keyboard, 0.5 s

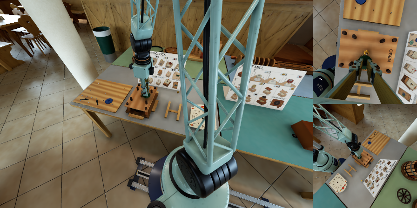R -76 537 556, 0 100 0, 29 0 96, 16. Base. Head -30 50. Camera 671, 0 77 64, 100 0 0

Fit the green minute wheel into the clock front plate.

> d1 f10 w1 x7
